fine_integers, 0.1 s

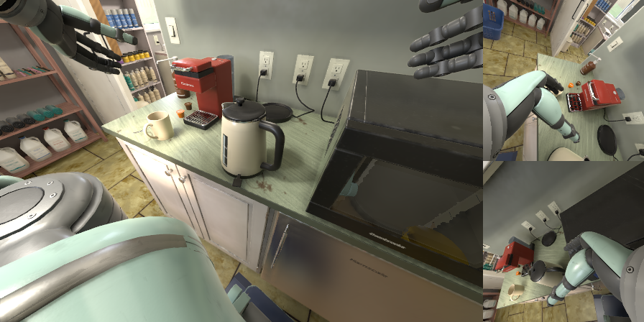R 383 38 398, -8 87 -48, 92 -12 -38, 96, tips 15 -12 123, 21 106 124, 4 106 125, -13 107 122. L 285 529 345, 86 -13 -49, 9 -91 41, 96, tips 15 9 124, 21 -102 125, 4 -102 125, -12 -103 122. Camera 112 52 416, 57 46 -68, 63 -78 -1
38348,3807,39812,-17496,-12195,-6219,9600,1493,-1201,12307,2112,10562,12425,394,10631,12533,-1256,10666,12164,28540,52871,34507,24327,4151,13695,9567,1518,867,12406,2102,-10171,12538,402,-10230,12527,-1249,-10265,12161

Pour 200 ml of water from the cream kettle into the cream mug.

38354,3814,39815,-17489,-12199,-6222,9600,1492,-1200,12307,2113,10562,12425,393,10631,12533,-1256,10666,12164,29582,51125,34095,24718,2454,13246,7697,1518,-233,12406,2102,-9171,12538,402,-9230,12527,-1249,-9265,12161
